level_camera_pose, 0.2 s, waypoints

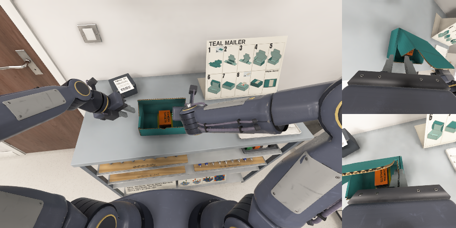R 58 508 417, -3 69 73, 100 4 1, 2. L -169 477 380, 42 82 39, 84 -51 17, 30. Base. Head 0 52. Camera 1493, 0 79 61, 100 0 0
R515627354497569573600504501002 L458619345542582539584449517030 B500500500 E500500

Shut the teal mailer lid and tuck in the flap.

R515627355498570572600503501000 L455617345562575524570433526030 E499500
